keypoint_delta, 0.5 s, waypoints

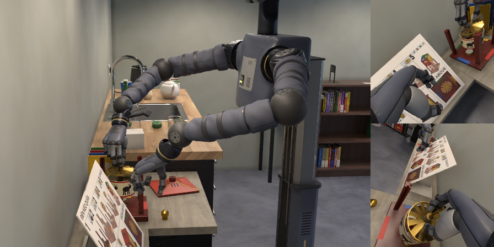R -227 543 1642, 6 100 -7, -22 -6 -97, 27, tips 15 26 124, 24 68 125, 7 68 125, -10 41 64, -22 40 57. L -99 531 1352, 3 99 13, 97 0 -26, 44, tips 15 -17 124, 23 -76 126, 6 -77 126, -10 -40 66, -22 -39 59. Base. Camera 735, 0 23 97, 100 -1 0

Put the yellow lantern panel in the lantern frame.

R495417510497499491501500508t500504500i500496500m500495500r500500502l500500501 L500500500496500501505500499t500500500i500500500m500500500r500499499l500500500 B500500500
